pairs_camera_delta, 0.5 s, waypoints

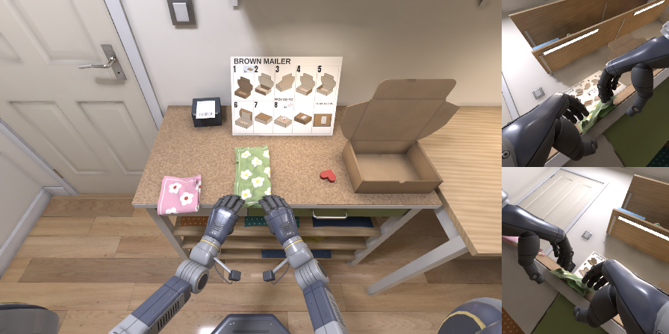R 45 140 751, -35 -22 91, -24 -92 -31, 45, tips 15 17 124, 21 77 126, 4 77 125, -13 78 122, -28 79 110. L -40 140 751, 35 -22 91, -24 92 31, 45, tips 15 -17 124, 21 -77 125, 4 -77 125, -13 -77 122, -28 -79 109. Base. Head 0 51. Camera 1479, 0 -63 -78

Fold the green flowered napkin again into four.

R: position x=+0 y=-10 z=+30 rotation rx=+0.1 ry=+0.0 rz=-0.4 grip=-6 thumb thumb_x=+1 thumb_y=+5 thumb_z=+0 index index_x=+0 index_y=-3 index_z=+0 middle middle_x=+0 middle_y=-1 middle_z=+0 ring ring_x=+0 ring_y=-7 ring_z=+0 little little_x=+0 little_y=-7 little_z=-1 | L: position x=+2 y=-9 z=+29 rotation rx=-0.1 ry=+0.0 rz=+0.0 grip=-5 thumb thumb_x=+1 thumb_y=-5 thumb_z=+0 index index_x=+0 index_y=+1 index_z=+0 middle middle_x=+0 middle_y=+1 middle_z=+0 ring ring_x=+0 ring_y=+6 ring_z=+0 little little_x=+0 little_y=+7 little_z=+0 | base forward=+0 left=+0 turn_left=+0.0 | head pan=+0.0 tilt=-0.2
